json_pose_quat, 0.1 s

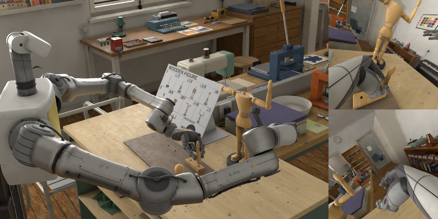R 872 -154 281, 14 91 -39, 99 -15 0, 39, tips 14 23 134, 26 78 136, 7 78 135, -11 43 71. L 649 86 72, 17 -80 -57, -98 -21 0, 5, tips 16 -35 134, 17 -64 135, 7 -48 70, -11 -45 62. Base. Camera 328 -1374 939, 12 91 -40, 99 -15 -5
{"right": {"position": [0.872, -0.154, 0.281], "rotation": [0.358, -0.633, -0.544, -0.420], "gripper": 0.039, "thumb": [0.014, 0.023, 0.134], "index": [0.026, 0.078, 0.136], "middle": [0.007, 0.078, 0.135], "ring": [-0.011, 0.043, 0.071]}, "left": {"position": [0.649, 0.086, 0.072], "rotation": [0.292, 0.690, -0.556, 0.360], "gripper": 0.005, "thumb": [0.016, -0.035, 0.134], "index": [0.017, -0.064, 0.135], "middle": [0.007, -0.048, 0.070], "ring": [-0.011, -0.045, 0.062]}, "base": [0.000, 0.000, 0.000]}

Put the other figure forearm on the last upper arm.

{"right": {"position": [0.872, -0.155, 0.281], "index": [0.026, 0.079, 0.135], "ring": [-0.011, 0.044, 0.071]}, "left": {"position": [0.656, 0.091, 0.106], "rotation": [0.292, 0.690, -0.557, 0.359], "gripper": 0.000, "thumb": [0.017, -0.048, 0.130], "index": [0.019, -0.052, 0.131], "middle": [0.007, -0.048, 0.069], "ring": [-0.011, -0.046, 0.061]}}
